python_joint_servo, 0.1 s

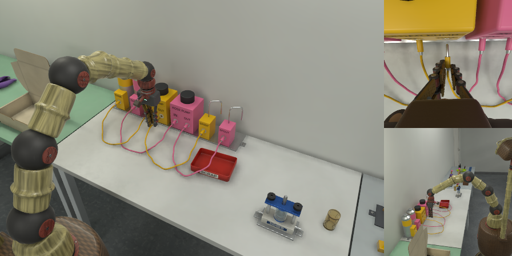R joints -4 25 17 77 0 55 3, 711 48 68, 8 1 -100, 2 -100 0, 12. Torso joints 48. Base. Camera -202 -669 954, 68 38 -63, 48 -88 0
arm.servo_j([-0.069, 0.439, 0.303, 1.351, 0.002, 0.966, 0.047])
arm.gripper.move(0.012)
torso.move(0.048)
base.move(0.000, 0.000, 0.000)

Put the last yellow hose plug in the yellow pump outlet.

arm.servo_j([-0.068, 0.463, 0.294, 1.323, 0.001, 0.978, 0.046])
arm.gripper.move(0.000)
